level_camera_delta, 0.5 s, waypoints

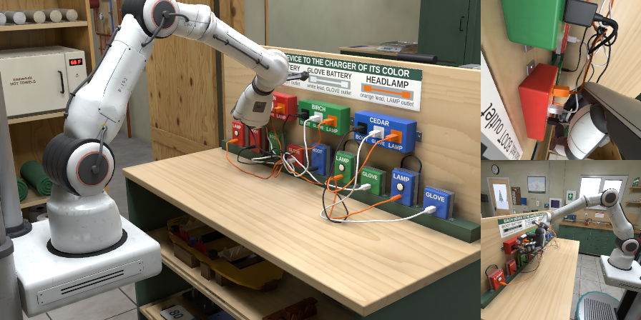R 26 363 1764, -22 4 97, -14 99 -8, 5, tips 25 47 155, 25 86 157, 9 62 106, -14 57 94, -31 55 85. Base. Camera 570, -1 30 95, 100 2 0

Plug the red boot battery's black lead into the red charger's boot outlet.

R477474462501499500501t500498500i500501499m500500500r500499500l501500499 B500500500
